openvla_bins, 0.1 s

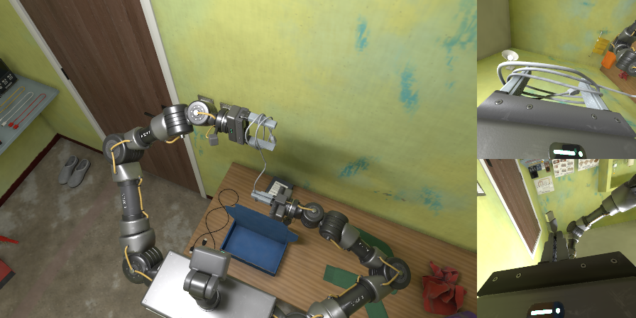R 59 124 1233, -91 -32 24, -40 79 -46, 3. L 88 -62 944, 91 32 -25, 5 52 85, 93. Base. Camera 1793, -5 -52 -85

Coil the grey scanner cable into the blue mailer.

128 128 128 128 128 128 0 128 128 128 128 128 128 219 128 128 128
